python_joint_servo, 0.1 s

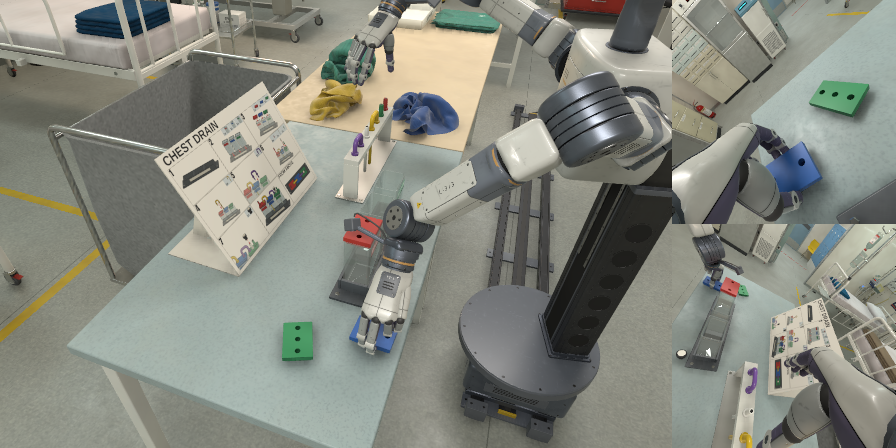R joints 115 35 -96 91 108 -62 4, 575 -62 301, 0 0 -100, 61 80 0, 96, tips 15 -12 123, 21 106 124, 4 106 125, -13 107 122, -28 104 102. L joints -51 134 9 100 72 -55 129, 516 506 25, 0 0 -100, -26 -97 0, 49, tips 15 -15 125, 23 -80 125, 6 -80 125, -9 -41 58, -21 -40 53. Torso joints 622. Camera 515 1048 724, 11 -77 -63, -99 -14 0
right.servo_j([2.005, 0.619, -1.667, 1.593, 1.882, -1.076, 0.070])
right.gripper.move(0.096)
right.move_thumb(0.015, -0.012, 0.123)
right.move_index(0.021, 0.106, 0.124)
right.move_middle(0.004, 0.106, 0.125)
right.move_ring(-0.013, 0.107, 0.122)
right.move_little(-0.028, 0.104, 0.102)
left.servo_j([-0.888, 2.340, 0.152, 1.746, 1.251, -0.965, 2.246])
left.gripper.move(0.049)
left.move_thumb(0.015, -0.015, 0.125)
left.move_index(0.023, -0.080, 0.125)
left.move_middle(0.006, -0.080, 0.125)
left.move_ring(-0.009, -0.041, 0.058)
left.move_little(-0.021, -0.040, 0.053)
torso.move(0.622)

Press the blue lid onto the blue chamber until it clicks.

right.servo_j([2.005, 0.620, -1.667, 1.594, 1.881, -1.076, 0.071])
left.servo_j([-0.790, 2.329, 0.132, 1.789, 1.278, -0.997, 2.190])
left.gripper.move(0.034)
left.move_thumb(0.021, -0.068, 0.102)
left.move_index(0.021, -0.050, 0.118)
left.move_middle(0.005, -0.051, 0.115)
left.move_ring(-0.010, -0.042, 0.056)
left.move_little(-0.021, -0.040, 0.052)
